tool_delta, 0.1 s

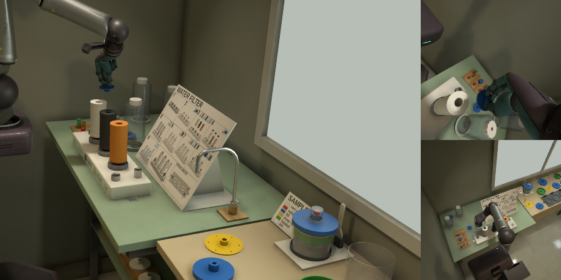R -321 493 1805, 15 98 15, -60 -3 80, 7, tips 14 35 125, 25 59 125, 6 57 125, -10 43 56, -22 42 51. Base. Camera 744, 3 35 94, 100 -8 0

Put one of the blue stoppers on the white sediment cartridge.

R541476503496502482493t501510497i498493498m500497499r500500499l501499501 B500500500
